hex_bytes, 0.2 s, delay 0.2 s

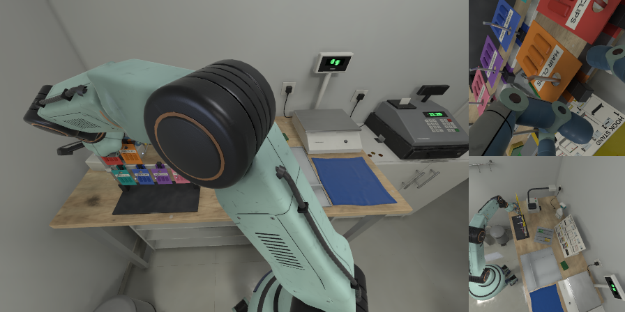R -368 385 416, -16 85 51, 2 -51 86, 66, tips 0 29 103, 41 23 146, -42 24 147. Base. Camera 678, 0 71 71, 100 0 0

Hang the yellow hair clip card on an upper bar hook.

7DC81473B8028087F4880800800800800800800800800800800800800
